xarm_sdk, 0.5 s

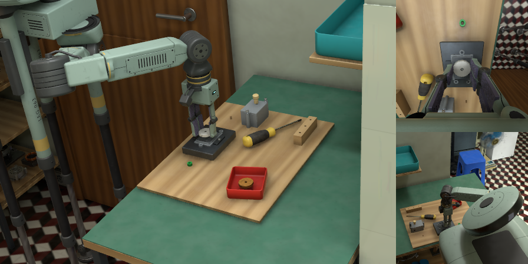R 627 -12 76, 0 0 -100, -100 2 0, 36. Base. Camera 1503 -1284 1008, -49 70 -52, 85 52 -11
arm.set_servo_cartesian([627.4, -12.4, 75.7, 179.8, 0.0, -90.9])
arm.set_gripper_position(253)
base.move(0.0, 0.0, 0.0)

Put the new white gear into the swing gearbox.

arm.set_servo_cartesian([628.3, -13.3, 66.6, 180.0, -0.3, -90.9])
arm.set_gripper_position(212)
base.move(0.0, -0.2, 0.0)
